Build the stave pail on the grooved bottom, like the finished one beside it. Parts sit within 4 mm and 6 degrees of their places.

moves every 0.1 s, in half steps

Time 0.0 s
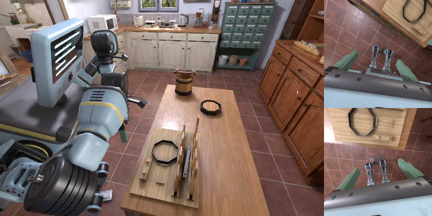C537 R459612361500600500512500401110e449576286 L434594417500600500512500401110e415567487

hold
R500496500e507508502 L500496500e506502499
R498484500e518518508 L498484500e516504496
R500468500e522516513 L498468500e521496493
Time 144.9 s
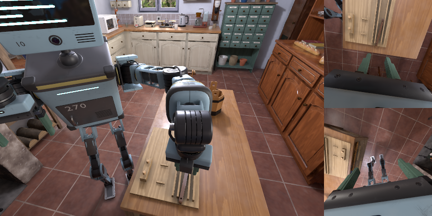C537 R400583325500600500406500465110e331563316 L515609314504599515596500473040e511567382

L503498503501500498500
hold
L500500500
hold
hold
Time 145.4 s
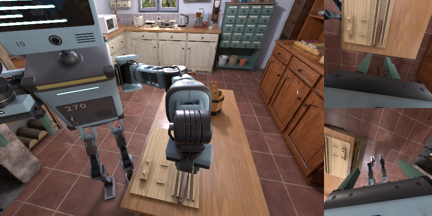C537 R400583325500600500406500465110e331563316 L515608314505599516596500473040e511567382

L500514500
L500532500
L502560500
L500588500
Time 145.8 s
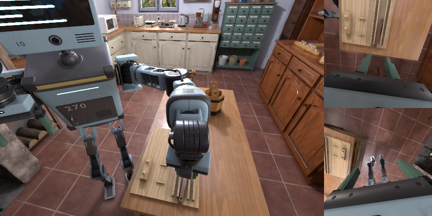C537 R400583325500600500406500465110e331563316 L516618314505599516596500473040e512570383

L500608500
L502616500500500502500
L500620500
L500620500
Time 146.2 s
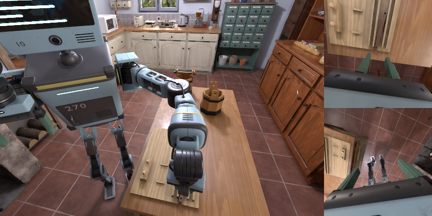C537 R400583325500600500406500465110e331563316 L515644314504599517596501473040e514582383

L500612498
L500602500
L500576500
L500546500
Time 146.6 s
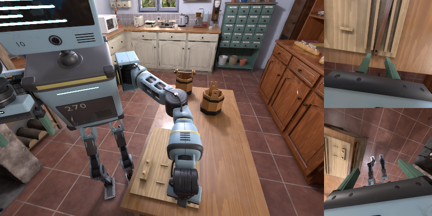C537 R400583325500600500406500465110e331563316 L516664314504599517596501473040e512593381

L500522500
L500510500
hold
hold
L500500500
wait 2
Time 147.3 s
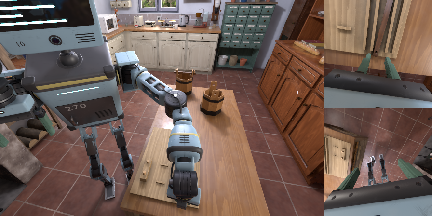C537 R400583325500600500406500465110e331563316 L516666314504599516596501473040e511595381

L492516502502504500500
L486532503502508500500
L490538502500506500500
L498532500498502500460
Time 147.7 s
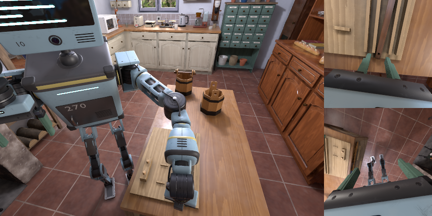C537 R400583325500600500406500465110e331563316 L514671315505598517595501470040e510598380

L500520500
hold
hold
hold
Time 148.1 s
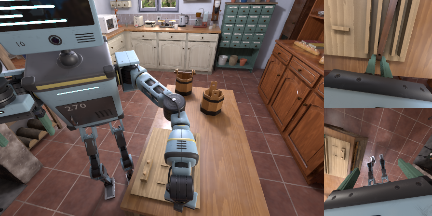C537 R400583325500600500406500465110e331563316 L513674315504599516595501469014e510599380

hold
L502500501
L502482501
L502460501
L507442511
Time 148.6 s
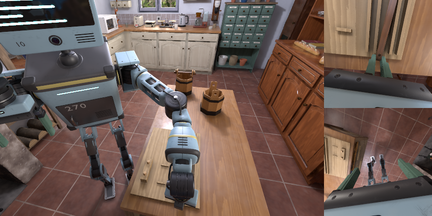C537 R400583325500600500406500465110e331563316 L514668315505599516595501470014e512597381

L515434527502498500500
L534434553
L549438578500498500500
L559446596500496502500
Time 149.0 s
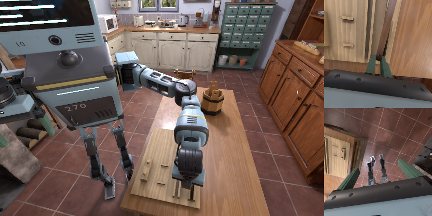C537 R400583325500600500406500465110e331563316 L522654328505599516596500471014e523589394

L565454603500494502500
L566464607e549476605
L567468609502496500500
L567472609502494500500
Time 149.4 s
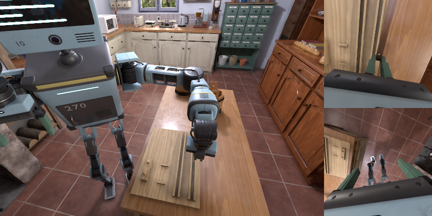C537 R400583325500600500406500465110e331563316 L536646349504599516597500474014e534584418

L568476607502494501500
L568478607500494502500
L569480609500494500500
L569480609502494500500
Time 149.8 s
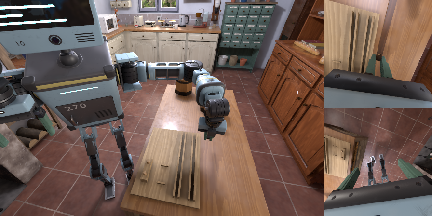C537 R400583325500600500406500465110e331563316 L553641376503599516598500479014e537583441

L569478609502494500500
L566476607500494500500
L566476605500494500500
L562478600
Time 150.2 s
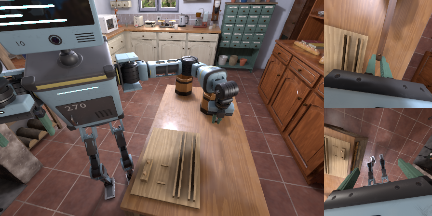C537 R400583325500600500406500465110e331563316 L568636399502599516599501483014e535584460

L555482587502498500500
L540486560
L523492535
L510496516
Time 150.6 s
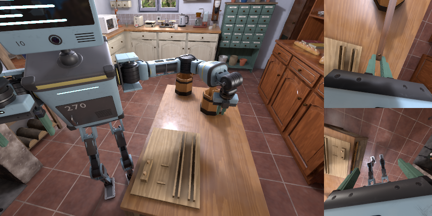C537 R400583325500600500406500465110e331563316 L575633411502599516599501484014e533584468

L503498505
L502500501
hold
hold
hold
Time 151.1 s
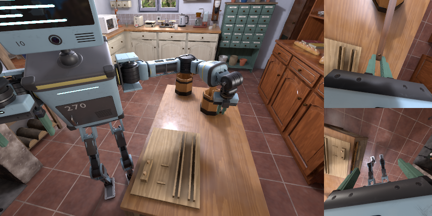C537 R400583325500600500406500465110e331563316 L576633412502599517599500484014e533584468

L496502509
L494502518
L497502521
L501500520
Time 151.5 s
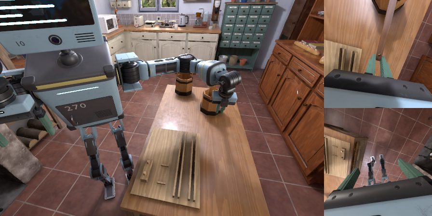C537 R400583325500600500406500465110e331563316 L575633415502599517599500484014e532584471

L504500516
L503500514
L502500510
hold
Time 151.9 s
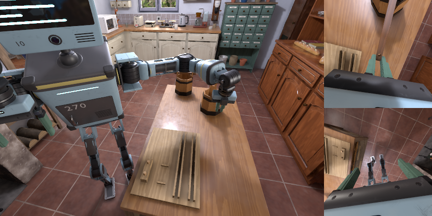C537 R400583325500600500406500465110e331563316 L576633418502599517599500484014e531584473

hold
hold
L502500516e495508512
L504500534e492510525
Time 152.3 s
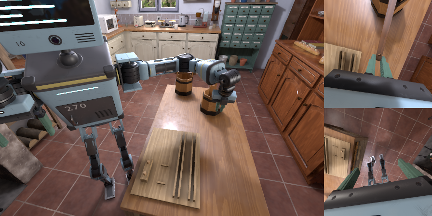C537 R400584325500600500406500465110e331564316 L576633419502599517599500484014e531585474

L508500548e487508532
L509500551e484504533
L507502554e484506533
L507500554
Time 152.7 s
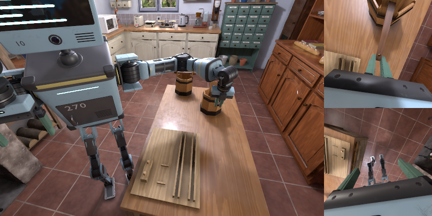C537 R400583325500600500406500465110e331563316 L577633429503599517599500484014e527587481

L509500553
L509502551
L506500542
L503500528
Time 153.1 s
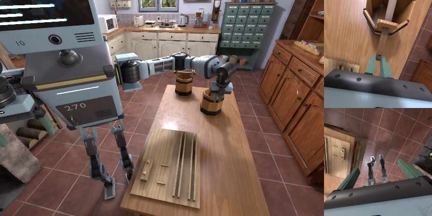C537 R400583325500600500406500465110e331563316 L579633441502599517599500484014e524587487

L502500516
L501500506
hold
hold
L500500500
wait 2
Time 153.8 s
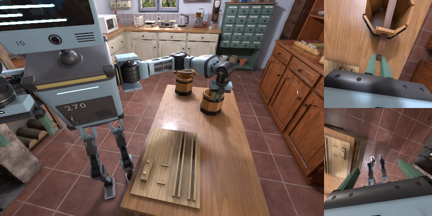C537 R400583325500600500406500465110e331563316 L580633443502599517599500484014e523587488

L502502508502498500500
L502502518
L503502522
L503500520
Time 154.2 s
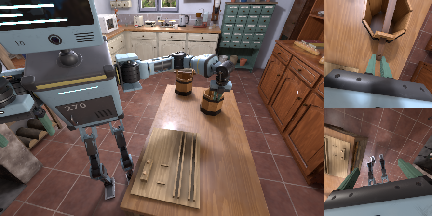C537 R400583325500600500406500465110e331563316 L580633447503598518599500485014e522587489

L504500516e494508508
L503502514
L502502508502500500500
hold
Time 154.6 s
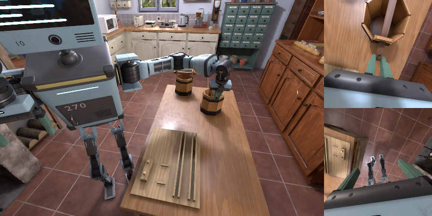C537 R400583325500600500406500465110e331563316 L581633449503598518599500485014e521588490

hold
L502500510
L502500518
L503500522500498500500
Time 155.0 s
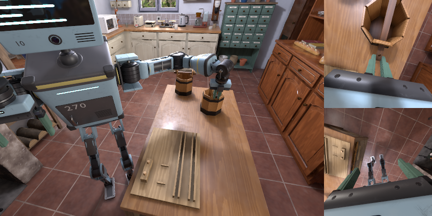C537 R400583325500600500406500465110e331563316 L581633451503598518599500485014e521588491

L503500520
L503502520
L502500516
L502500508e495494505
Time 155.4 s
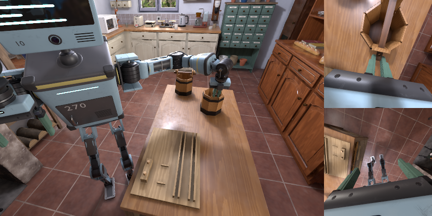C537 R400583325500600500406500465110e331563316 L582633455503598518599500485014e519588492

L501500498e500488500
Le500488500
L499502496
hold
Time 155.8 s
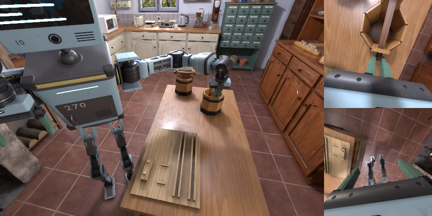C537 R400583325500600500406500465110e331563316 L582633454503598518599500485014e519586492

hold
L500500500
hold
L500500500500500500522
hold
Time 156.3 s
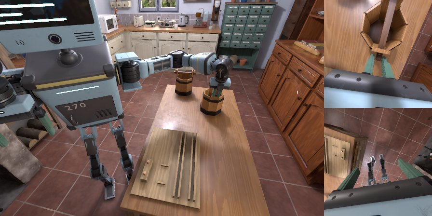C537 R400583325500600500406500465110e331563316 L582633454503598518599500485028e520586492

hold
hold
L500498498
L499480488
L494462475
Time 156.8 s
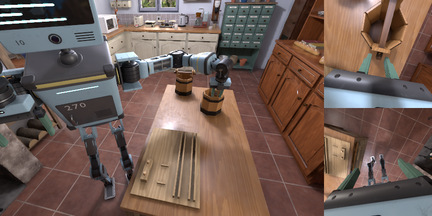C537 R400583325500600500406500465110e331563316 L582633454503598518599500485036e520585492

L479456456e509476487
L460462438498500499500e504460493
L435480422e504472493
L415498410496500501500
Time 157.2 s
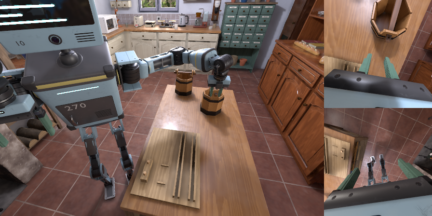C537 R400583325500600500406500465110e331563316 L573624440503598517599499485036e521580490

L406514406494500501500
L402522407494500501500
L400528408495500503500
L401532409495500503500
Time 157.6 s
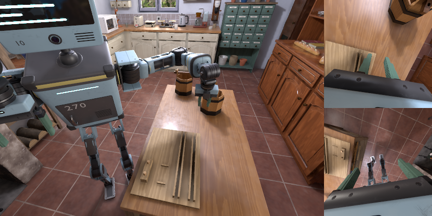C537 R400583325500600500406500465110e331563316 L551628420503599514599499485036e524579486

L401536411494500501500e528514454
L402540413494500501500
L402542415492500502500
L400546416492500502500
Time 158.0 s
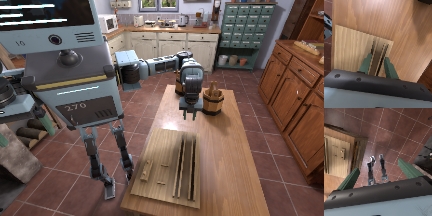C537 R400583325500600500406500465110e331563316 L529637401502599510599500485036e531582473

L400548416492500502500
L401546418492500502500
L401544418492500502500
L403542417492500502500e512528384
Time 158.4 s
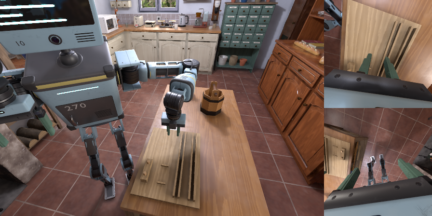C537 R400583325500600500406500465110e331563316 L510646385501600505599500485036e537588452

L402542415494500501500
L404540415494500501500
L408538422
L419534432496500501500
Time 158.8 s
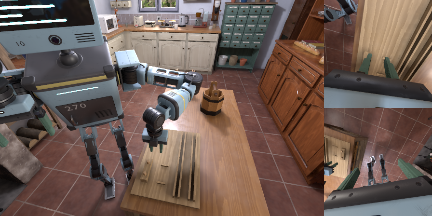C537 R400583325500600500406500465110e331563316 L486656365500600502599500485036e535596424

L443524453
L468516471
L486508487
L495502495
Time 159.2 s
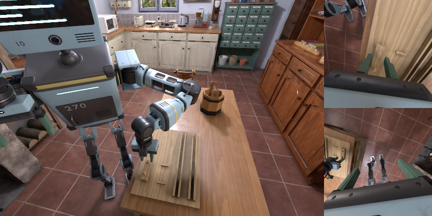C537 R400583325500600500406500465110e331563316 L477660357500600501599500485036e531600413

hold
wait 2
L500500500
L502502500
L505512497e500496500
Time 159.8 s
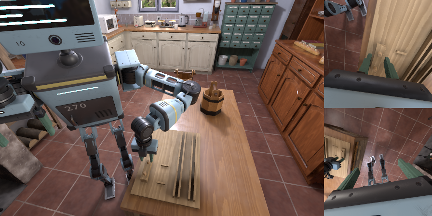C537 R400583325500600500406500465110e331563316 L477660357500600500599500485036e531600412

L509522496
L505526497
L502528500500500500464
L500516500
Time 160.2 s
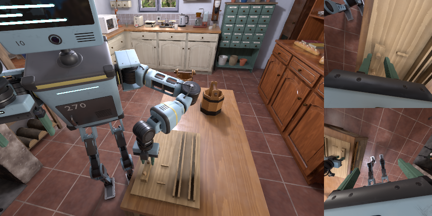C537 R400583325500600500406500465110e331563316 L478665356500600500599500485036e531601413

L500506500
hold
hold
hold
L500496500
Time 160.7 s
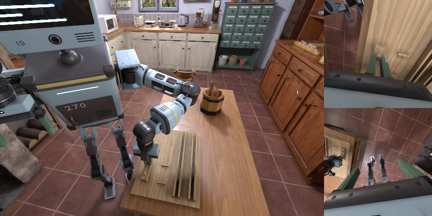C537 R400583325500600500406500465110e331563316 L478666356500600500599500485012e531601413

L500480500
L502460501
L508444508
L519434518
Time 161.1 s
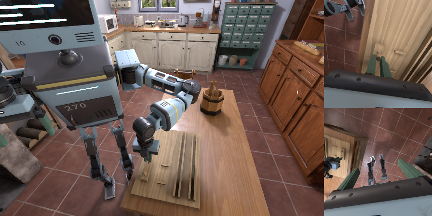C537 R400583325500600500406500465110e331563316 L479658357500600500599500485012e532598414

L543434539
L567438560
L581446576
L587452583
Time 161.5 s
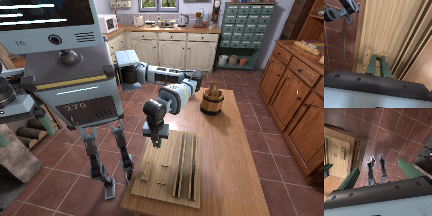C537 R400583325500600500406500465110e331563316 L492645369500600500599500485012e537590433

L589458585
L591462584
L592468586
L592472588
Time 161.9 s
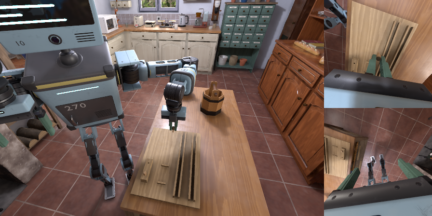C537 R400583325500600500406500465110e331563316 L512636388500600500599500485012e535584462

L592474588e461484607
L592476588e456492596
L594480588e455492584
L595482590e456492571
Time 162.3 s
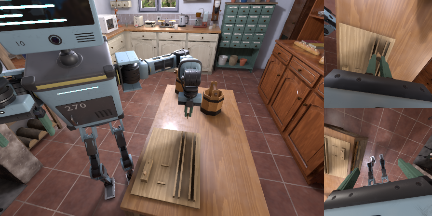C537 R400583325500600500406500465110e331563316 L533631407499600500599500485012e525581485

L595482590e460492555
L593482592e466496544
L593480590e471498534
L593480590e479498524
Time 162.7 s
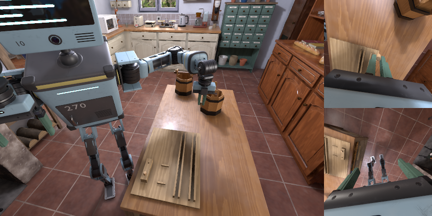C537 R400583325500600500406500465110e331563316 L554626427499600499599500485012e517580495

L593482590e489498513
L590480589e499496502
L585482584e505494495
L576484574e510496489
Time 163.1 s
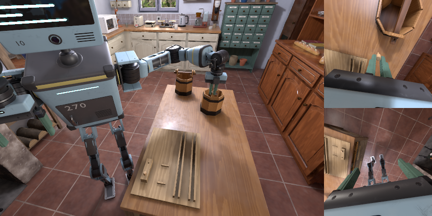C537 R400584325500600500406500465110e331563316 L574622447499600499599501485012e515579497

L554488550e510498489
L532494527
L517496510
L507498502502500500500
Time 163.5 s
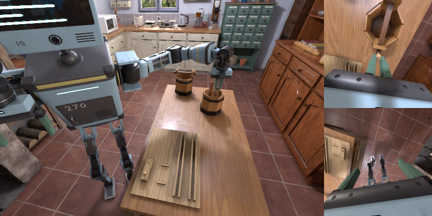C537 R400583325500600500406500465110e331563316 L582620455500600499599500485012e517579495

L502500500
hold
hold
L500504502
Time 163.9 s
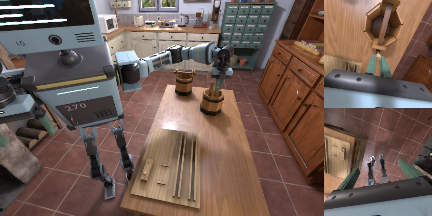C537 R400583325500600500406500465110e331563316 L582620455500600500599500485012e517579495

L499508504
L499510504
L500510500
L500510500
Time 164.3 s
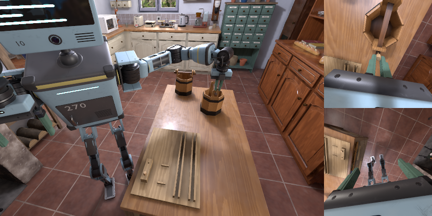C537 R400583325500600500406500465110e331563316 L582623456500600500599500485012e517579496

L500512500
L500518500
L500522500
L500522500
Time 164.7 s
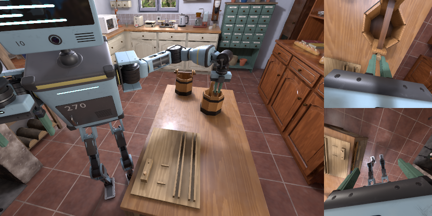C537 R400583325500600500406500465110e331563316 L582627456500600500599500485012e516579496

L500518500
L500510500
hold
hold
L500500500500500500522
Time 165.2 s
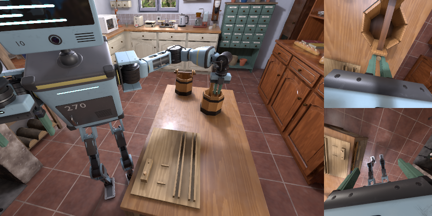C537 R400583325500600500406500465110e331563316 L582629456500600500599500485012e516579496

hold
hold
hold
L500488498
